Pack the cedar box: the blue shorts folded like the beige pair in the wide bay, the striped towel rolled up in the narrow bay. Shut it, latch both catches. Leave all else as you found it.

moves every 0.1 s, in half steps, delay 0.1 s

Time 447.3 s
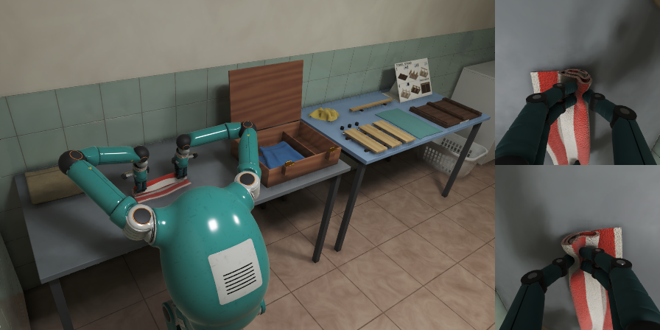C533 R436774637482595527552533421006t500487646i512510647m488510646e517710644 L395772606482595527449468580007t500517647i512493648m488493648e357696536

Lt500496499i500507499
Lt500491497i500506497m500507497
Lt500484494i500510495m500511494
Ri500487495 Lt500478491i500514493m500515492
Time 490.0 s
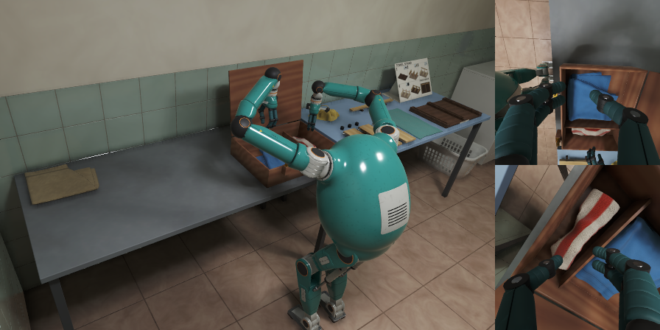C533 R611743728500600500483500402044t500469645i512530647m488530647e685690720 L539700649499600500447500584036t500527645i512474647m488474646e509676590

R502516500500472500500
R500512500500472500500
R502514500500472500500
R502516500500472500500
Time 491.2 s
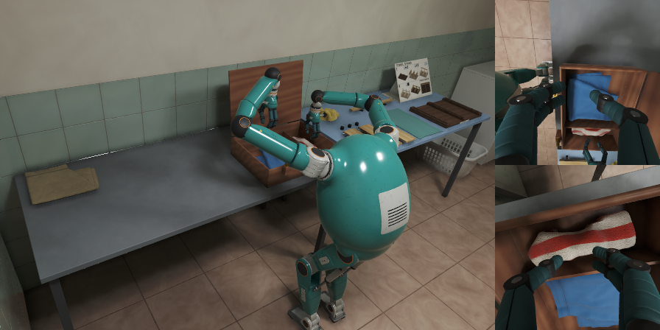C533 R612758728500600500547500411044t500469645i512530647m488530647e686698721 L539700649499600500447500584036t500527645i512474647m488474646e509677590

R502546500500482500500e500520502
R500544500500490500500e500518500
R500542500
R500532502
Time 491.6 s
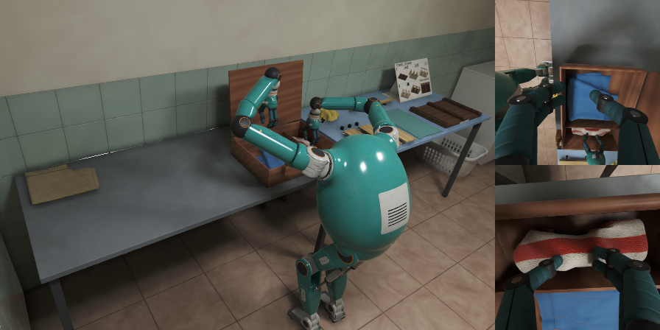C533 R612767728500600500554500416044t500469645i512530647m488530647e686702721 L539699649499600500446500584036t500527645i512474647m488474646e509676590

R502528500
R500514500
hold
Rt500499500
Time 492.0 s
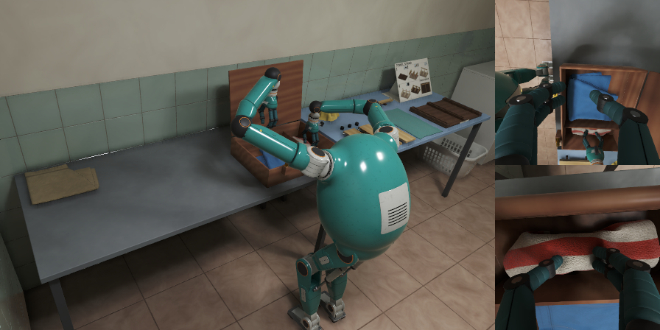C533 R612771728500600500554500416044t500469645i512530646m488530647e686704721 L539700649499600500446500584036t500527645i512474647m488474646e509676590

hold
R500498500t500495501i500505500m500505500
R500490500t500485500i500515500m500513500 L498500500
R500478500t500479500i500520500m500515500 L496502498
R498464500t500480499i500513500 L494502496e501492488
R498454500t500491500i500505500 L494502496e503486482
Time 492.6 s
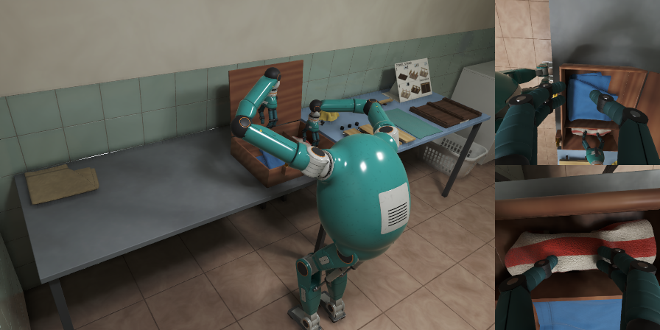C533 R612768728500600500554500416072t500454646i512545647m488541647e686702721 L539700649499600500446500584036t500527645i512474647m488474646e509676589

R498442502502500500500t500501500i500499500 L492502495e501492484
R496432502504500502500t500506500 L490504495e499498486
R488422499508500505500t500505500 L488504495e499498486
R482420497510500505500 L486504495e501492480
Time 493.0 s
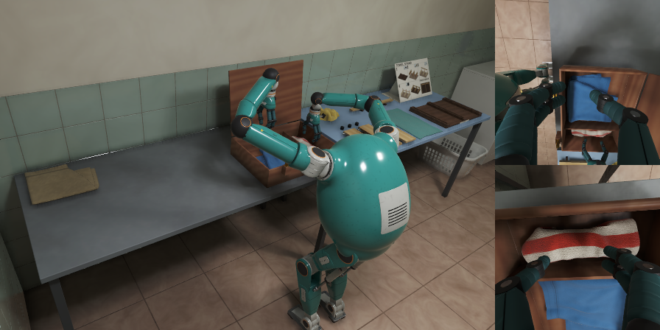C533 R611754729499600502554503416077t500452645i512546647m488545647e686696721 L537701648499600500446500584036t500527645i512474647m488474646e509674585

R476420498511500507500 L485504493
R474422496513500507500 L487504493
R472424498515500507500 L488506495e499500484
R468422500515500509500e481460491 L486504495e501494482
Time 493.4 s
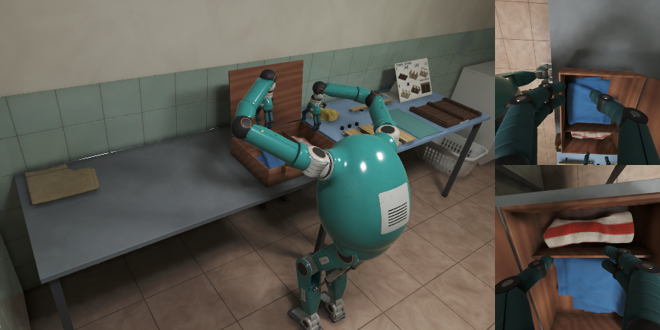C533 R606736728493599512554514417075t500453645i512546647m488545647e683688720 L534702646499600500446500584036t500527645i512474647m488474646e509673582

R466424502515500511500 L485504493500498498500
R464426504517500511500 L487504493
R462430507517500511500 L488508495
R459428509519500511500 L486506495
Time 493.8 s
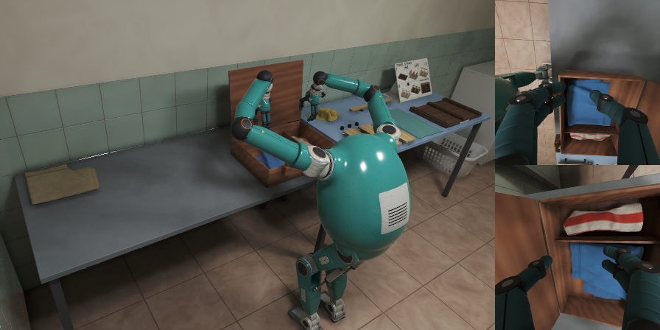C533 R598720729485596523552528419075t500453645i512546647m488545647e678681717 L531703645500600500446500584036t500527645i512474647m488474646e509674579

R457430509519500511500 L486504495
R455430513517500511500 L485504493
R455432515517500511500e471468484 L487504493
R455434515519500513500e471466482 L488506495
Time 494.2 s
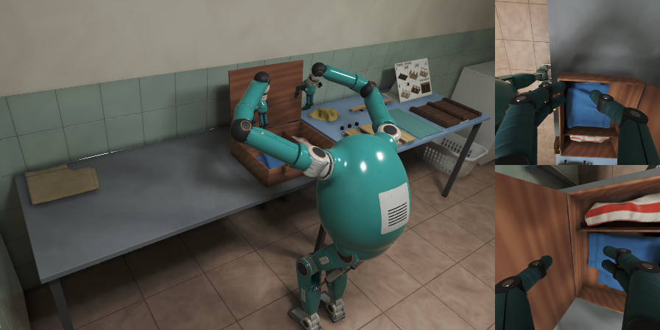C533 R588704732477591535549542424075t500453645i512546647m488545647e671674714 L528704643500600500446500584036t500527645i512474647m488474646e509675577

R455434515519500513500 L486506495
R455434517519500513500 L485506493
R453430521521500513500 L488504495
R451434523521500513500 L488506495
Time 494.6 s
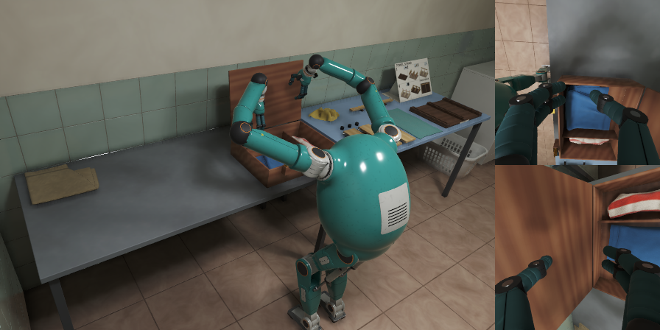C533 R578689736469582548545557431075t500453645i512546647m488545647e664668710 L525705642500600500446500584036t500527645i512474647m488474646e508676575

R450440526521500513500 L486506495
R452446529521500513500 L485506493
R454454535519500511500 L488504495
R458464537517500511500 L490504495
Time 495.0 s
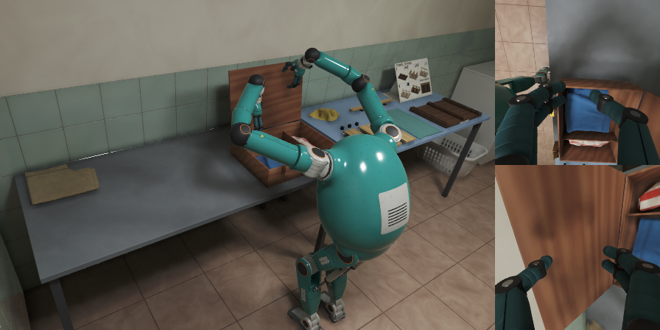C533 R566676742462571559539570440075t500453645i512546647m488545647e655665706 L522706641500600500446500584036t500527645i512474647m488474646e508677573

R462476535515500509500 L490504497
R468482532511500507500 L492504497
R476488528508500505500 L494504496
R483492519506500504500 L496502498
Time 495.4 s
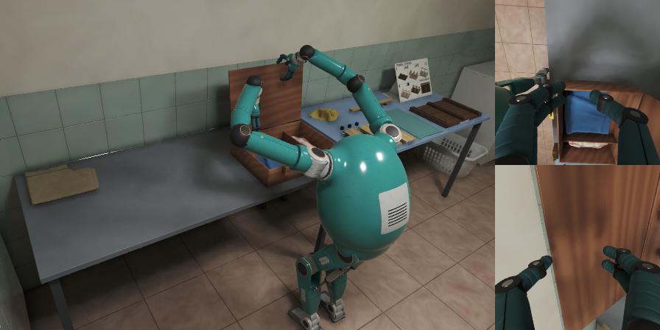C533 R559671750458564565534577447075t500453645i512546647m488545647e649665703 L520707640500600500446500584036t500527645i512474647m488474646e508677571

R493496511
L500500500
hold
hold
R495502508
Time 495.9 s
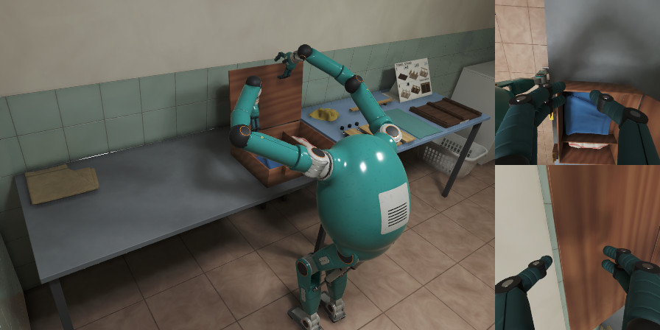C533 R557670752458562566533579448075t500453645i512546647m488545647e648666703 L519707640500600500446500584036t500527645i512474647m488474646e508677571

R489502517
R487502519500498500500
R489500519
R489500519
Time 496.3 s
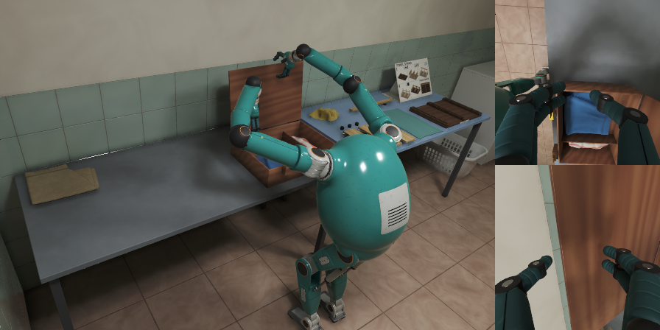C533 R555670755457562566534579448075t500453645i512546647m488545647e645666701 L519707640500600500446500584036t500527645i512474647m488474646e508677571

R489500517
R493500509
hold
hold
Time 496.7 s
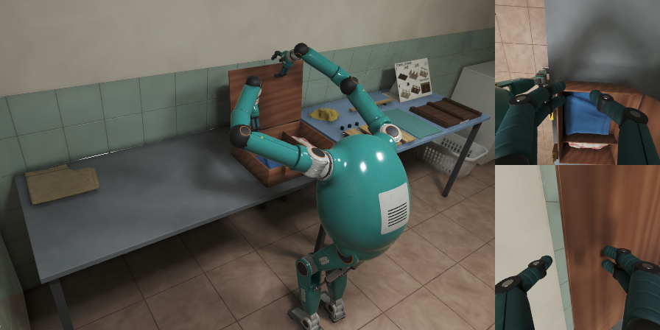C533 R553670758457562566534579449075t500453645i512546647m488545647e642667700 L519707640500600500446500584036t500527645i512474647m488474646e508677571

hold
hold
R496512504
R495524508
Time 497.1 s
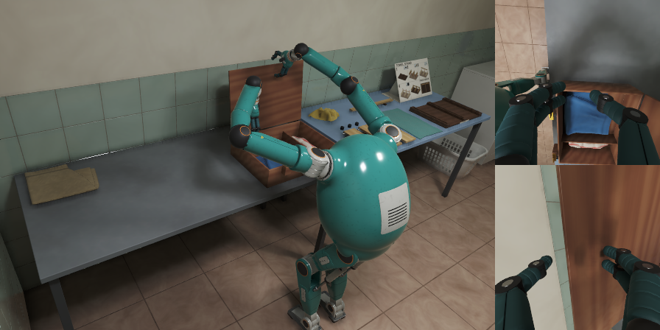C533 R553671758457561566534579449075t500453645i512546647m488545647e642667700 L519707640500600500446500584036t500527645i512474647m488474646e508677571

R496530506
R498530504e513506511
R498528502e511504509
R500526500e511510511
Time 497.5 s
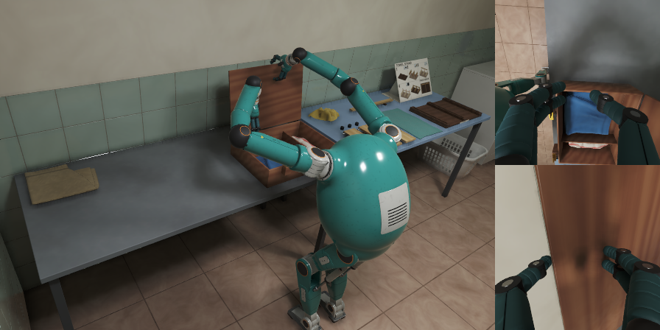C533 R552677759457561566534579449075t500453645i512546647m488545647e644669702 L519707640500600500446500584036t500527645i512474647m488474646e508677571

R500520500
hold
Rm500499500
Rt500504500i500497500m500497500
Rt500508500i500494500m500494500
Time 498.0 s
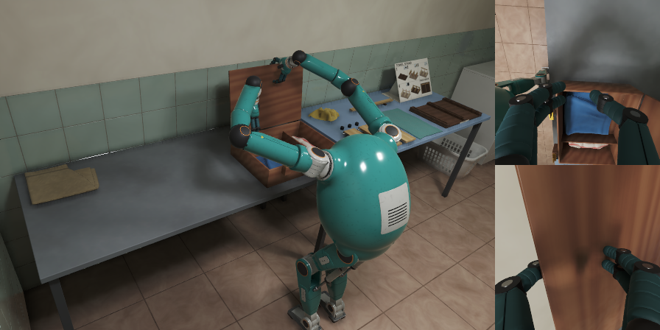C533 R552680759457562566534579448075t500453645i512545647m488544647e645670703 L519707640500600500446500584036t500527645i512474647m488474646e508677571

R502500496500502502500t500509500i500493500m500493500
R504498494t500510500i500493500m500492500
R505496492498500500500
R507496491
R507498489t500509499i500493499m500491499
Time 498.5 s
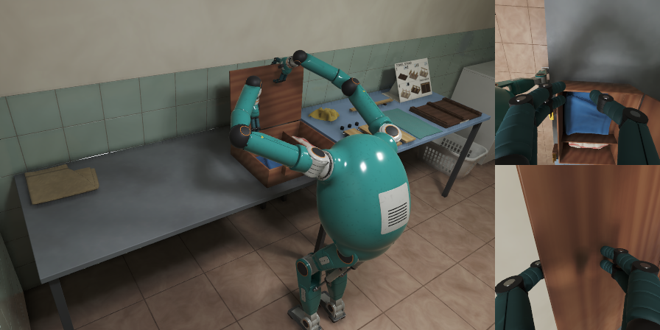C533 R553679758457563565533578447065t500458645i512541647m488541647e646669704 L519707640500600500446500584036t500527645i512474647m488474646e508677571

R509498485500502498500t500509499i500493499m500491499
R511496483t500509499i500493499m500491499
R511496481498500500500t500509499i500493499m500491499
R513496481498500500500t500508499i500493499m500491499
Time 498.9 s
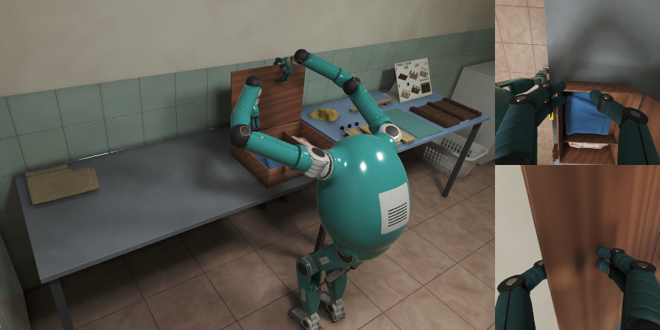C533 R555678754458564565534577446055t500464645i512535646m488536646e648668704 L519707640500600500446500584036t500527645i512474647m488474646e508677571

R513496481t500508500i500494500
R513496479500500500500t500507500i500494500m500492500
R515496479498500498500t500507499m500492499
R513496479t500507499i500494499m500492499
